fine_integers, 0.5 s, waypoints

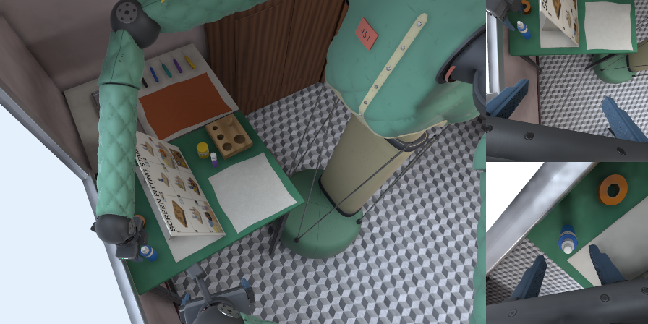R 861 -13 942, 0 0 -100, -49 -87 0, 64. L 714 246 1181, -10 -39 -91, -97 26 0, 110. Base. Camera 701 337 1880, -24 -42 -87, -87 49 0
86096,-1302,94202,-30334,8005,9,6413,71379,24647,118079,16980,-22128,3598,11000,0,0,0

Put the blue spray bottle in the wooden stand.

86024,-1404,87269,-30300,8158,36,6413,71424,24696,118034,16981,-22129,3591,11000,16,15,-1
